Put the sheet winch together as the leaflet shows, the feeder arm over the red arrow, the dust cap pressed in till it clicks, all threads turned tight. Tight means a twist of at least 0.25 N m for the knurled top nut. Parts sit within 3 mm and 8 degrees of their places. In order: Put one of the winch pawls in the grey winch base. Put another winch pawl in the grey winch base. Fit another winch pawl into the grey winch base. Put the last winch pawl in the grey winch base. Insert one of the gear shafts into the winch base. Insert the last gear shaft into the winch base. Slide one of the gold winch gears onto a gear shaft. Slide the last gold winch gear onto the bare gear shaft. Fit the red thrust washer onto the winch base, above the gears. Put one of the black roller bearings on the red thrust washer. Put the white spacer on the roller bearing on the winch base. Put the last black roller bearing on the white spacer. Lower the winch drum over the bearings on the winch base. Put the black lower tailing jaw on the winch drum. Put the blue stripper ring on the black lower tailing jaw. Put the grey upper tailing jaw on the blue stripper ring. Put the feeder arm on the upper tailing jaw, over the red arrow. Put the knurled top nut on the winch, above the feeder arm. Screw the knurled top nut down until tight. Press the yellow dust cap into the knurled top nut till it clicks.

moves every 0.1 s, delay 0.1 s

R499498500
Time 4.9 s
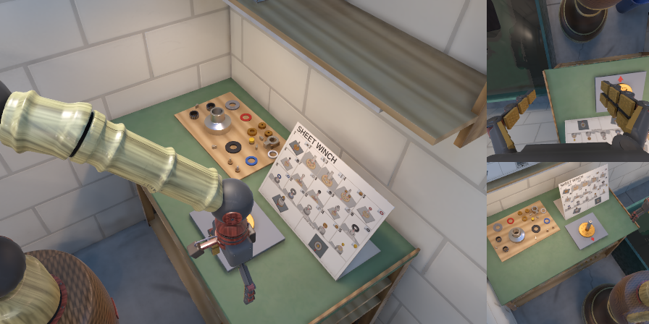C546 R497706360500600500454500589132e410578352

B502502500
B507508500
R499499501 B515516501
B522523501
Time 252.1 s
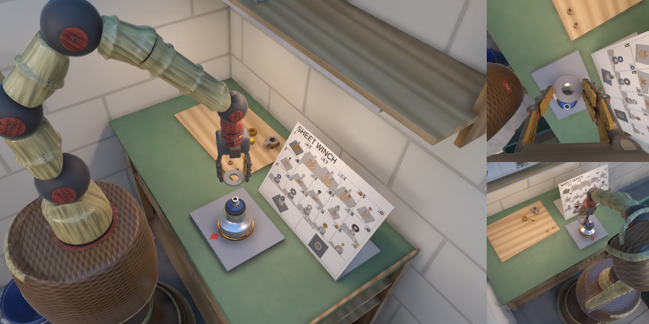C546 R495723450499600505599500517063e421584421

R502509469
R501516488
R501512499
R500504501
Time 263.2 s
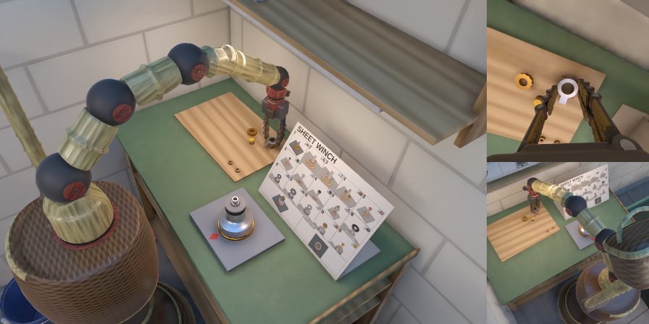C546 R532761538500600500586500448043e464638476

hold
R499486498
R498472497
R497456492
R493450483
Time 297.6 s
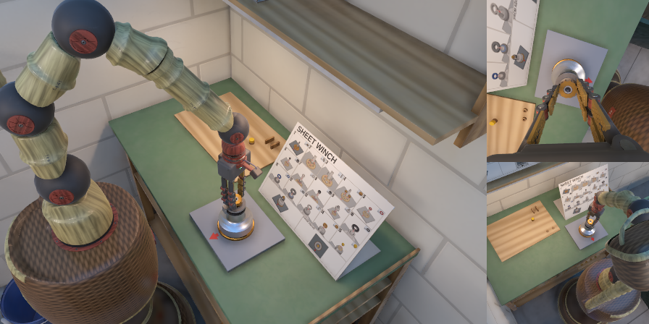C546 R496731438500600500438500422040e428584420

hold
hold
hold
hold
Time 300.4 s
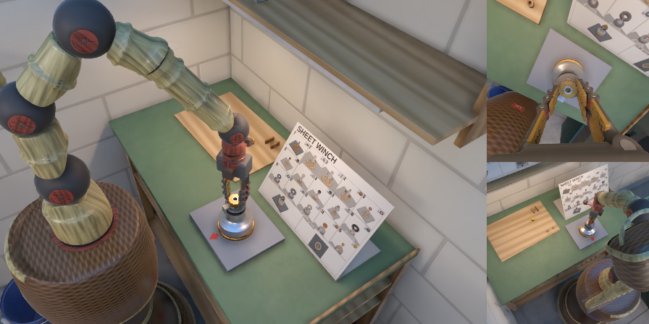C546 R496731438500600500586500448039e428584421

R500499499500534500500
R500499499500513500500
hold
hold
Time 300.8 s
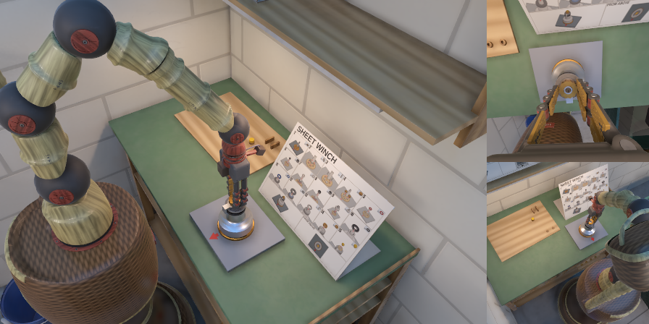C546 R496731438500600500548500413039e429584421

R499499499500500499510
R499499499500500499509
hold
hold
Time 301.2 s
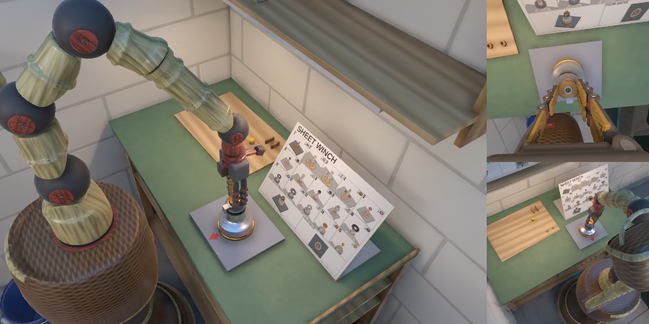C546 R496731438500600500548500412039e428584420

hold
hold
R499498499500496500500
R499498499500476500500
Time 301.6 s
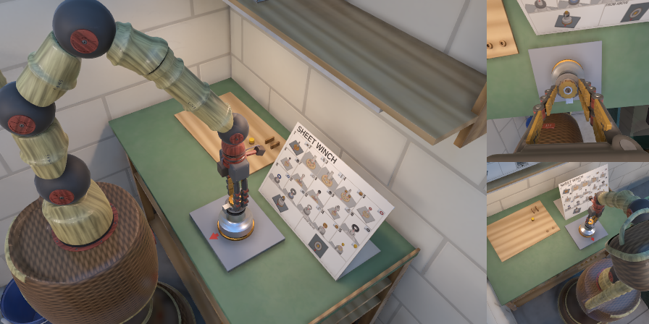C546 R496731438500600500548500412048e428584420

R499498499500455500500
R499499500500445500500
R499499500500443500500
R499499499500442500500
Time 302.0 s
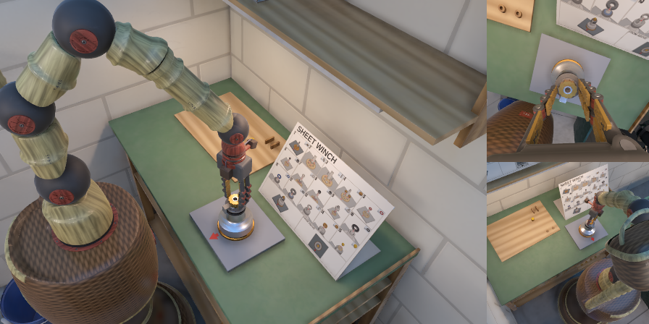C546 R496731438500600500586500450048e428584420

R499498499500442500500
R499498499500442500500
R499499499500442499500
R499499499500442499500
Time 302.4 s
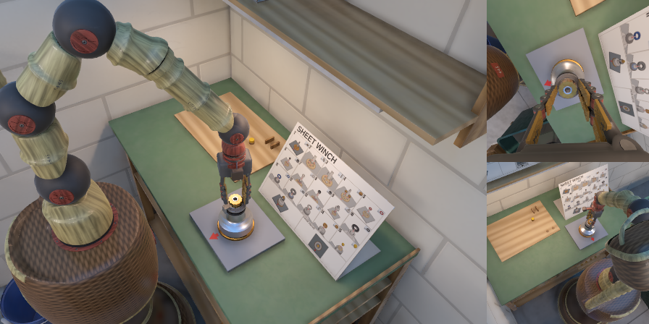C546 R496731438500600500591500542048e428584420

R499499499499443500500
R500498499499443500500
R500499499500442500500
R499498499500442500500
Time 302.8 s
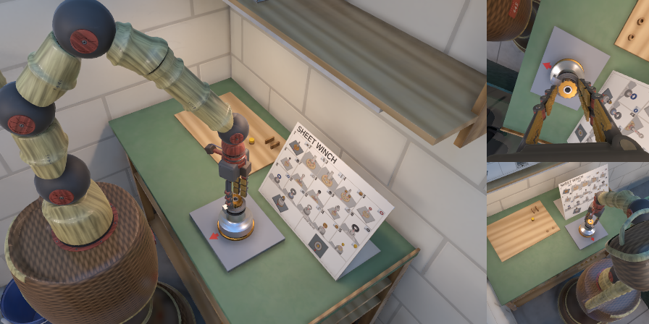C546 R496731438500600500529500596048e428584420

R499498499500443500500
R499498500500443499500
R500499500500442499500
R499499499500442500500
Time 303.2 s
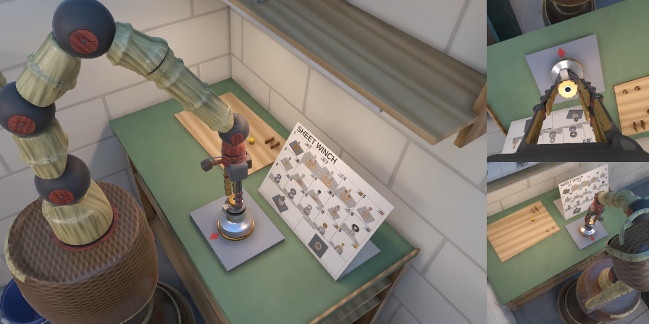C546 R496731438500600500457500590048e428584420

R499499499499443500500
R500499499499443500500
R500499500500442500500
R499498500500442500500
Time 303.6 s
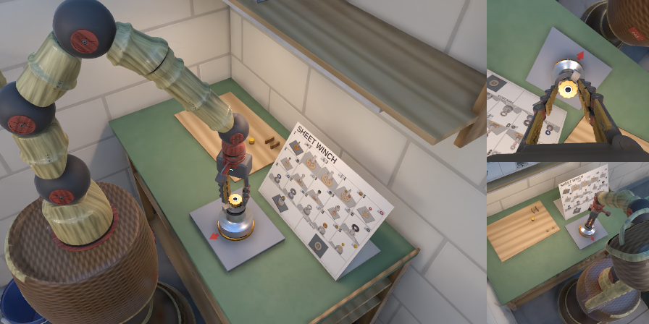C546 R496731438500600500402500518048e429584421

R499498499500442499500
R499498499500443499500
R499499499500443500500
R499499500500442500500
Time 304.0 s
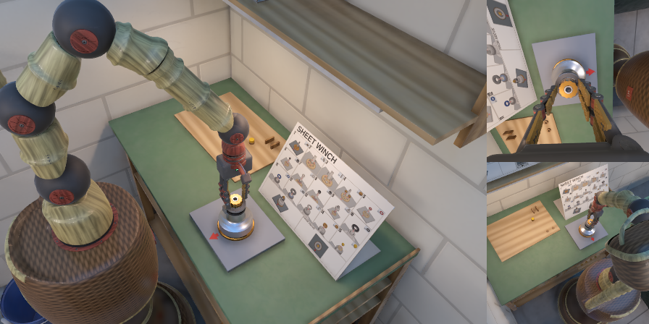C546 R496731438500600500416500446048e428584420

R500499500500446500500
R499498499500466500500
R499498499500487500477
hold
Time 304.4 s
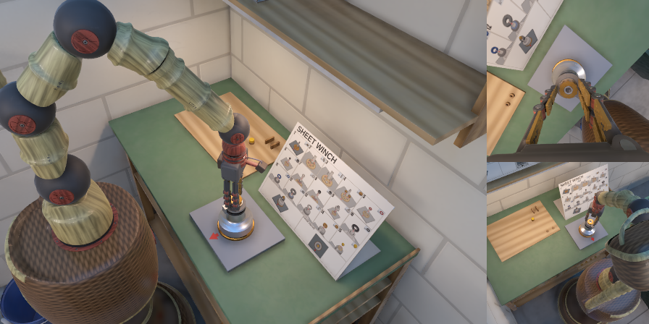C546 R496731438500600500473500404048e428584420

hold
hold
hold
hold
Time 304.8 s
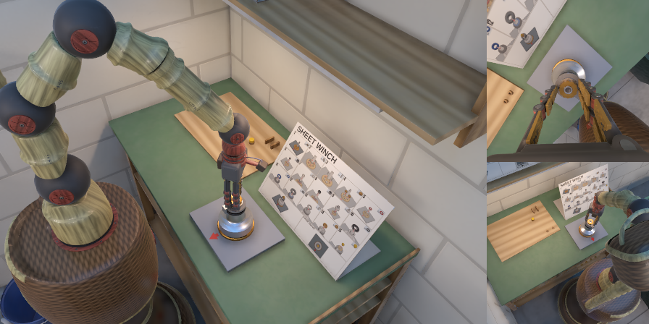C546 R496731438500600500473500404047e428584420

hold
hold
hold
hold
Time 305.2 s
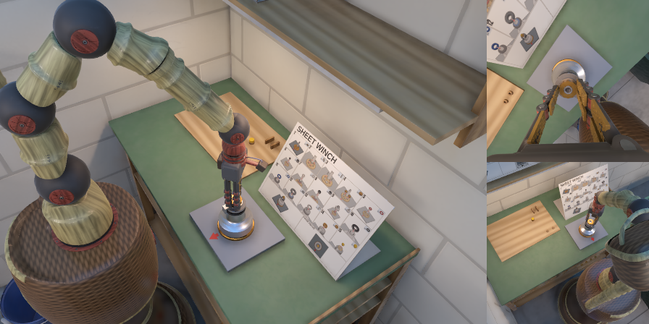C546 R496731438500600500473500404039e428584420

hold
hold
R499499500500524500500
R499499500500547500500
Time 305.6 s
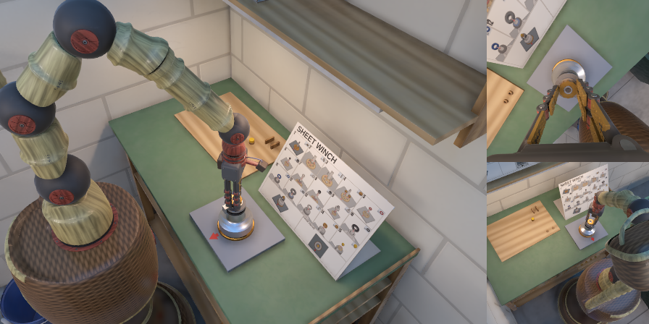C546 R496731438500600500473500404039e428584420

R499499500500557500500
R499499500500558500500
R499499500500558500500
R499499500501558500500
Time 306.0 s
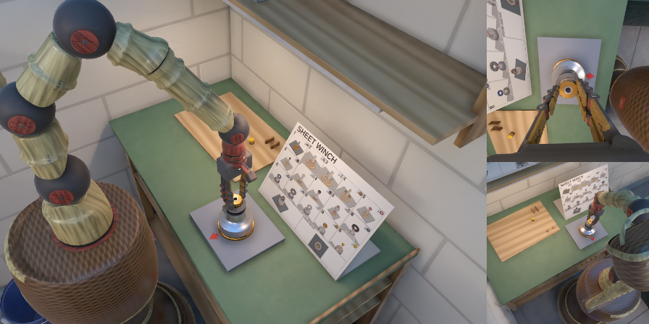C546 R496731438500600500409500458039e428584421

R499499500501558500500
R499499500501558500500
R499499500500558500500
R500499501500558500500
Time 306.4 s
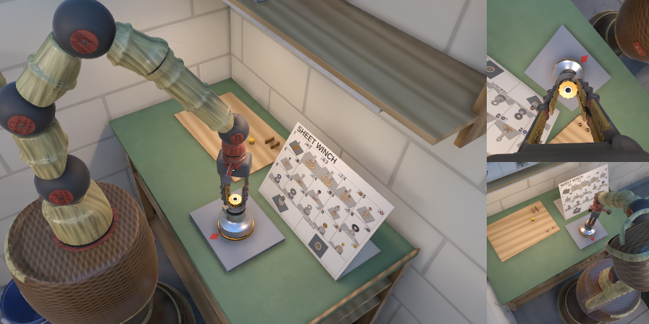C546 R496731438500600500408500540039e428584420

R500499501501558500500
R500499501501557499500
R500499501501557499500
R500499500501558499500
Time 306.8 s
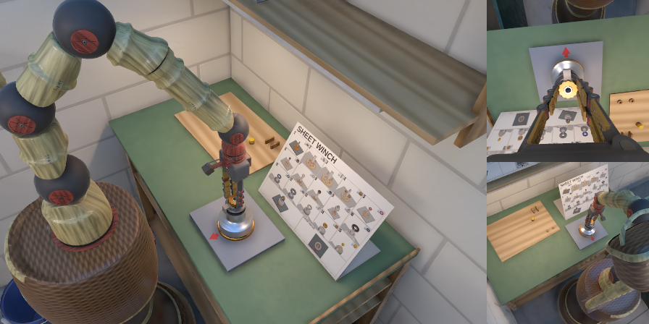C546 R496731438500600499468500595039e429584421

R500499500501558499500
R500499500501558500500
R501499500501558500500
R501499500501558499500
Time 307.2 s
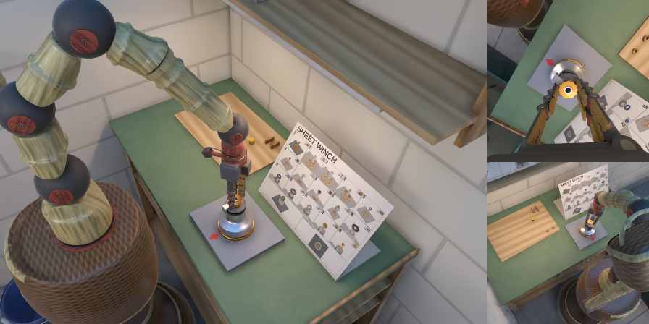C546 R496731438499600500550501586039e429584421

R501499500501558499500
R501499500501558499500
R501499500501558499500
R501499499500558499500
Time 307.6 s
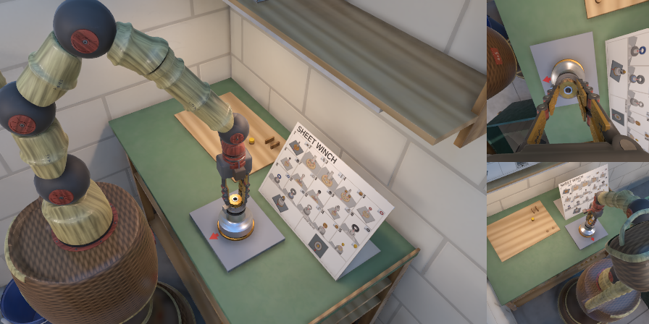C546 R496732438499600500598501519039e429584421

R500499499500558499500
R500499499500557499500
R500499499500557499500
R500499499500554499500
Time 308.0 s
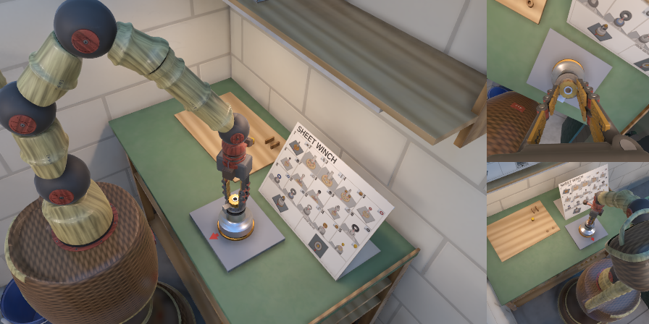C546 R496732438499600500586500448039e429584421

R500499499500535499500
hold
hold
hold
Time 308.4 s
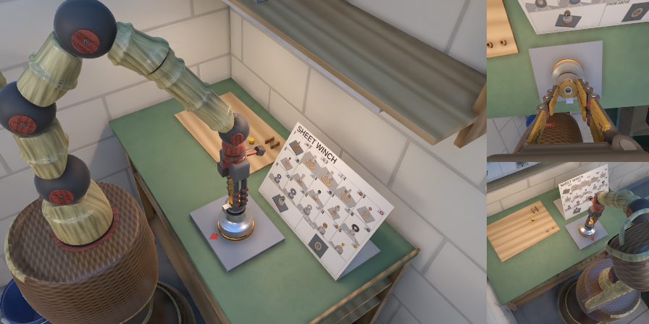C546 R496732438500600500549500413039e429584421

R499499499500500499510
R499499499500500499509
hold
R499499499500500500500
hold
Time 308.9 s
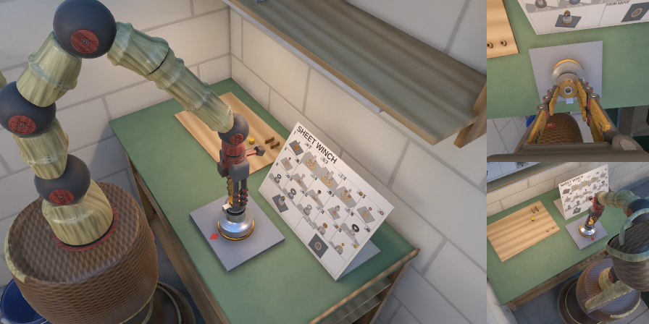C546 R496732438500600500549500413042e429584421

hold
R499498499500487500500
R499498499500465500500
R500499500500449499500
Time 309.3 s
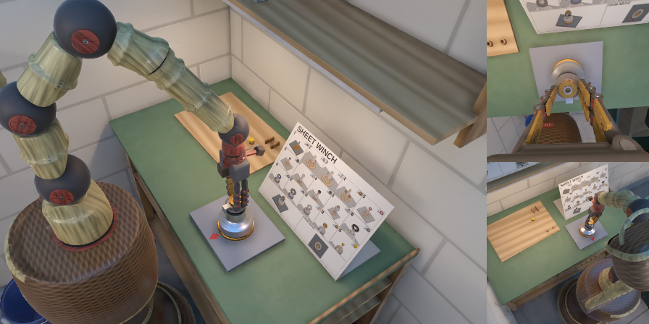C546 R496732438500600500560500420048e429584420

R499499500500443499500
R499499499500442500500
R499498499499442500500
R499498499500442500500
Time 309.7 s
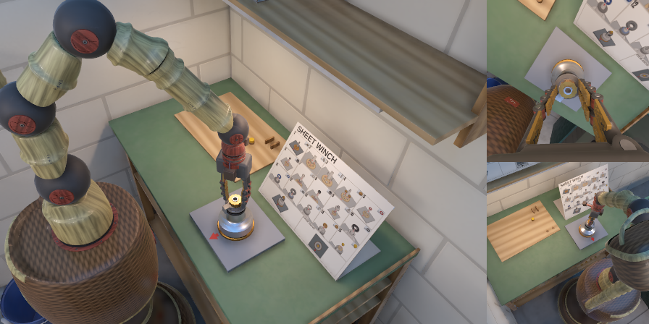C546 R496732438500600500598500480048e429584420

R499498499500443500500
R499499499500443500500
R499499499500442499500
R499499499500442500500
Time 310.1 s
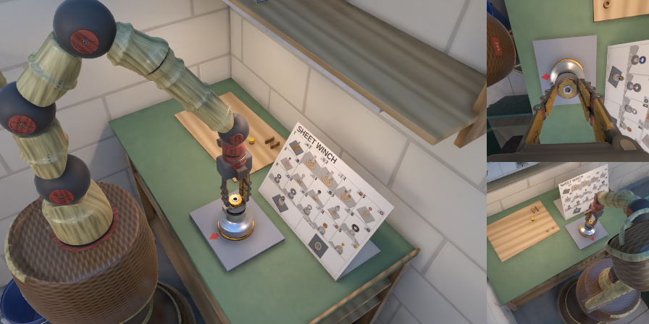C546 R496732438500600500580500560048e429584420

R499498499500443500500
R500499500500443500500
R500499499500442499500
R499499499499442499500
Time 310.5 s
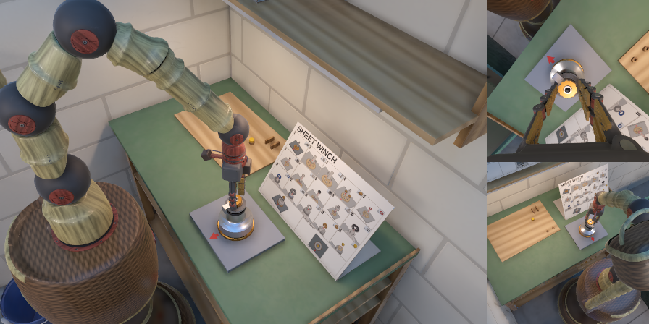C546 R496732438500600500509500600048e429584420

R499498499499442499500
R499498500500443500500
R500498500500443500500
R500499499500442500500
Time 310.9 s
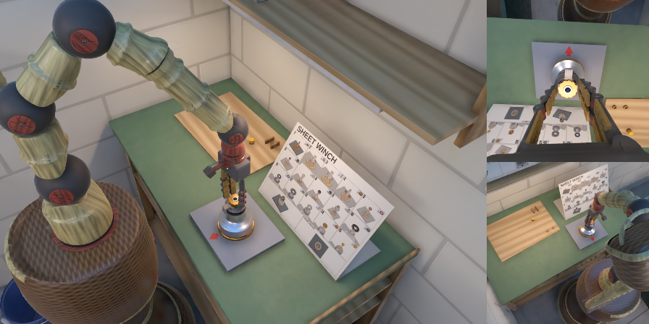C546 R496732438500600500424500565048e428584420

R499499499500442500500
R499499499500443500500
R499498499500443499500
R499499499500442499500
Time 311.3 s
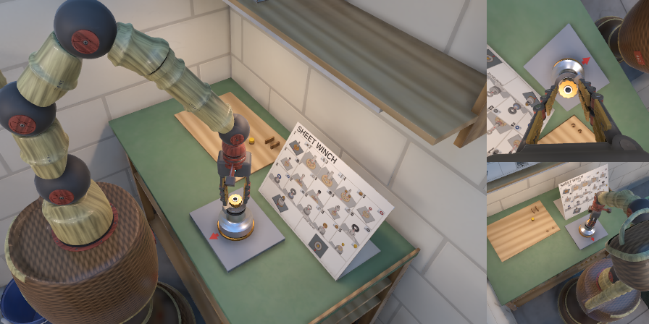C546 R496732438500600500401500486048e429584420

R499499500499442499500
R500499500499442500500
R500498500500442500500
R499498499500455500500
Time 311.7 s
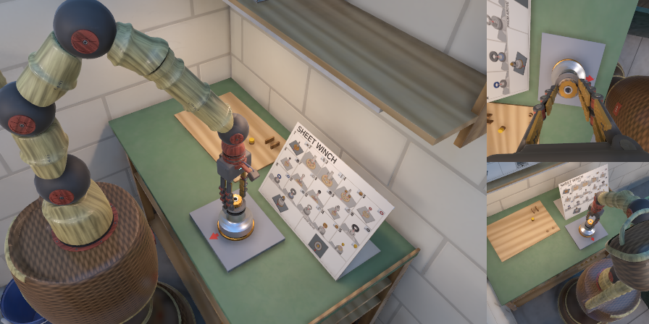C546 R496732438500600500445500416048e429584421

R499498499500478500500
R499498500500494500477
R499499500
hold
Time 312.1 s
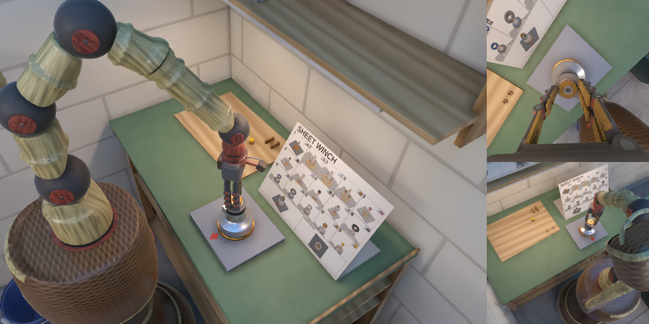C546 R496732438500600500473500404048e429584421

R499499499
hold
hold
hold
